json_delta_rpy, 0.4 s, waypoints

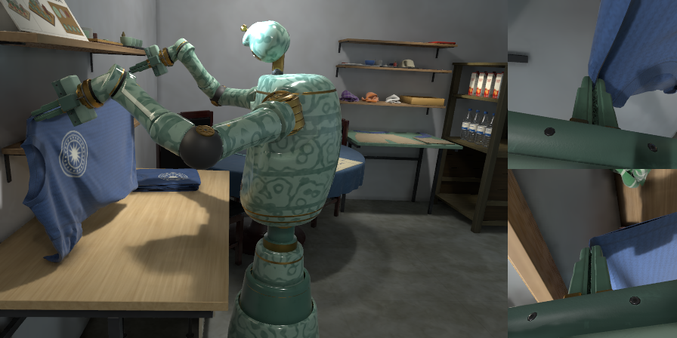R 586 -295 1357, 92 2 -39, -39 1 -92, 1. L 653 325 1255, 92 0 -40, -40 -2 -92, 3. Base. Camera 173 1282 1397, -5 -96 -26, -100 4 5

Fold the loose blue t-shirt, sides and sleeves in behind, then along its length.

{"right": {"position": {"x": -12.4, "y": -10.9, "z": 26.6}, "rotation": {"roll": -0.5, "pitch": -2.8, "yaw": 0.0}, "grip": 0.00}, "left": {"position": {"x": 25.7, "y": -14.3, "z": 26.5}, "rotation": {"roll": -0.1, "pitch": -11.3, "yaw": 0.1}, "grip": 0.00}}
